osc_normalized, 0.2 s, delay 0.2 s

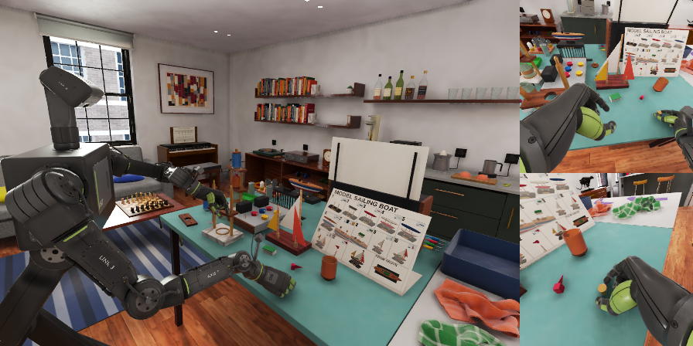R 676 -133 795, 54 46 -71, 65 -76 0, 19, tips 15 23 124, 15 70 125, 6 44 75, -10 40 66, -22 39 60. L 487 87 996, 35 -52 -78, -82 -58 2, 12, tips 15 -28 124, 15 -66 125, 7 -44 74, -10 -41 66, -21 -39 59. Base. Camera 318 -856 1404, 31 92 -24, 95 -31 3

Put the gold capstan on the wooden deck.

[0.000, 0.000, 0.000, 0.000, 0.000, 0.000, 0.76, 0.000, 0.016, 0.000, 0.001, -0.013, 0.000, 0.000, 0.000, 0.000, 0.000, 0.000, 0.000, 0.000, 0.000, 0.000, 0.000, 0.000, 0.000, 0.000, 0.000, 0.000, 0.76, 0.000, 0.000, 0.000, 0.000, 0.000, 0.000, 0.000, 0.000, 0.000, 0.000, 0.000, 0.000, 0.000, 0.000, 0.000, 0.000, 0.000, 0.000]
